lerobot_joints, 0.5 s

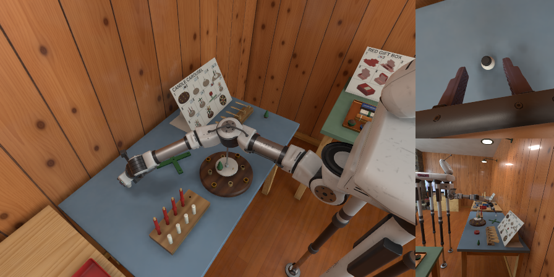R joints 7 91 -112 61 -111 54 -112, 964 241 86, 56 0 -83, 0 -100 0, 55. Torso joints 666. Base. Camera 310 548 990, 40 -57 -72, -82 -58 0
{"j1.pos": 6.7, "j2.pos": 90.8, "j3.pos": -111.6, "j4.pos": 61.0, "j5.pos": -111.5, "j6.pos": 54.1, "j7.pos": -112.1, "grip.pos": 50, "t1.pos": 665.5, "forward.pos": 0.0, "left.pos": 0.0, "turn_left.pos": 0.0}

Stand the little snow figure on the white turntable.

{"j1.pos": 6.4, "j2.pos": 90.2, "j3.pos": -111.9, "j4.pos": 60.1, "j5.pos": -111.8, "j6.pos": 53.4, "j7.pos": -112.1, "grip.pos": 50, "t1.pos": 665.5, "forward.pos": -0.1, "left.pos": 0.0, "turn_left.pos": 0.0}
